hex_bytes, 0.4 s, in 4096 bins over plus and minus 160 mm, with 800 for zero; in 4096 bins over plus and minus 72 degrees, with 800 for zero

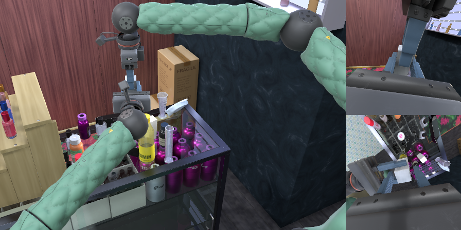R -125 576 983, 0 100 1, -11 -1 99, 54. L -125 596 985, -11 -1 99, 99 0 11, 34. Base. Camera 916, 1 59 81, 100 -2 0

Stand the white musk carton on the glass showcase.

804801806800800800BAC800800800800800800BC1800800800
